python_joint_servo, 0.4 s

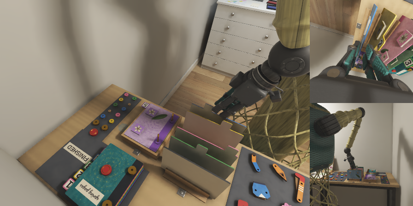R joints 123 -11 33 129 -95 -42 0, 476 -9 982, 18 -30 -94, 83 56 -2, 19. Torso joints 845. Base. Camera 834 220 1375, -31 -62 -72, -91 42 3
arm.servo_j([2.152, -0.186, 0.584, 2.249, -1.660, -0.740, -0.001])
arm.gripper.move(0.019)
torso.move(0.845)
base.move(0.000, 0.000, 0.000)

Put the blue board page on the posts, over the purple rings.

arm.servo_j([2.042, -0.162, 0.577, 2.218, -1.765, -0.808, 0.063])
